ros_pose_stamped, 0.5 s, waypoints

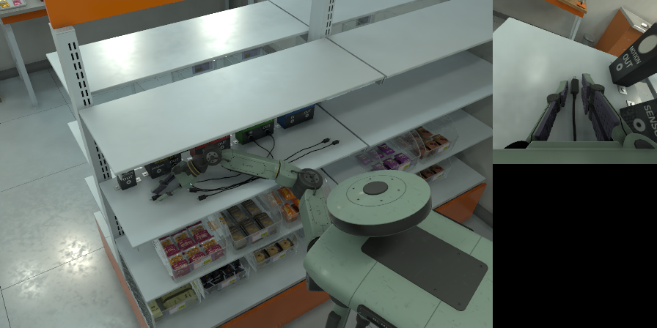R 878 107 24, 42 73 -55, 90 -26 34, 24. Base. Camera -132 809 1251, 48 -57 -67, -76 -65 1
pose: {position: {x: 0.8777, y: 0.1071, z: 0.0240}, orientation: {x: -0.651, y: -0.590, z: -0.453, w: 0.147}}
gripper: {position: 0.0239}
base: {forward: 0.0000, left: 0.0000, turn_left: 0.000}

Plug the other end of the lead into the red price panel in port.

pose: {position: {x: 0.8777, y: 0.1071, z: 0.0240}, orientation: {x: -0.651, y: -0.594, z: -0.449, w: 0.148}}
gripper: {position: 0.0000}
